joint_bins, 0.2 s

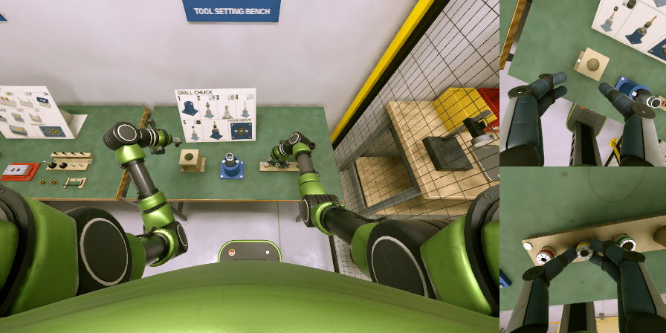R joints 0 18 60 40 -78 87, 566 -150 888, -1 -1 -100, -9 -100 1, 16, tips 0 -16 145, 12 18 147, -12 16 146. L joints 25 5 117 43 -102 95, 522 339 1137, 32 11 -94, 34 -94 1, 47, tips 0 33 146, 12 -31 146, -12 -31 147. Torso joints 824. Base. Head 0 63. Camera 97 1 1809, 45 0 -90, 0 -100 0

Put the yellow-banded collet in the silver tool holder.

128 126 136 127 123 132 0 128 128 128 128 127 127 128 128 128 128 128 128 128 128 128 95 128 128 128 128 128 128 128 128 128 128 128 128 128 128 128
